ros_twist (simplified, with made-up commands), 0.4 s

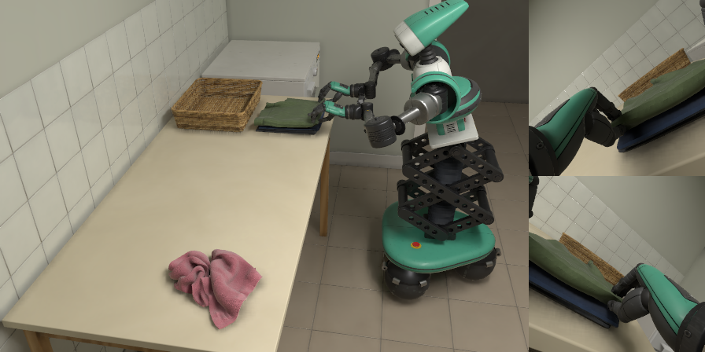R 547 -101 61, 74 -1 -67, 67 -2 74, 5, tips 16 31 123, 22 51 126, 4 50 128, -13 47 122, -28 49 110. L 555 106 64, 75 0 -66, -66 2 -75, 4, tips 15 -30 124, 21 -49 125, 5 -50 127, -13 -49 123, -28 -87 110. Base. Camera 336 2186 1046, 18 -84 -52, -98 -19 -4

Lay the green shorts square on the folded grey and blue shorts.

right_twist: {linear: {x: -0.004, y: 0.000, z: -0.005}, angular: {x: 0.00, y: 0.00, z: 0.00}}
right_gripper: {position: 0.000}
right_thumb: {thumb_x: -0.002, thumb_y: -0.005, thumb_z: 0.003}
right_index: {index_x: 0.002, index_y: 0.005, index_z: 0.003}
right_middle: {middle_x: -0.001, middle_y: 0.003, middle_z: 0.002}
right_ring: {ring_x: 0.000, ring_y: 0.003, ring_z: 0.000}
right_little: {little_x: -0.001, little_y: 0.003, little_z: 0.000}
left_twist: {linear: {x: -0.004, y: 0.001, z: -0.005}, angular: {x: 0.00, y: 0.00, z: 0.00}}
left_gripper: {position: 0.000}
left_thumb: {thumb_x: 0.000, thumb_y: 0.002, thumb_z: 0.004}
left_index: {index_x: 0.000, index_y: -0.003, index_z: 0.003}
left_middle: {middle_x: 0.000, middle_y: -0.003, middle_z: 0.002}
left_ring: {ring_x: -0.001, ring_y: -0.002, ring_z: -0.001}
left_little: {little_x: 0.000, little_y: 0.000, little_z: 0.000}
cmd_vel: {linear: {x: 0.000, y: 0.000}, angular: {z: 0.000}}
